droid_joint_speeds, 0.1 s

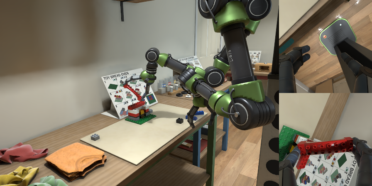R joints -31 22 95 -5 -110 -7, 614 85 1007, 63 37 -68, 51 46 73, 122, tips 0 -70 146, 12 70 147, -12 70 147. L joints -29 -29 134 41 -109 89, 200 78 897, 1 1 -100, -67 -74 -1, 75, tips 0 46 146, 12 -45 147, -12 -45 147. Torso joints 676. Base. Camera -192 996 1317, 62 -74 -26, -77 -63 -4

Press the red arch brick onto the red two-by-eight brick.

[0.23, -0.07, 0.11, 0.95, 0.10, 1.45, 0.15, 0.000, 0.000, 0.000, 0.000, 0.000, 0.000, 0.000, 0.000, 0.000, 0.00, 0.00, 0.00, 0.00, 0.00, 0.00, 0.40, 0.000, 0.000, 0.000, 0.000, 0.000, 0.000, 0.000, 0.000, 0.000, 0.000, 0.000, 0.000, 0.00]
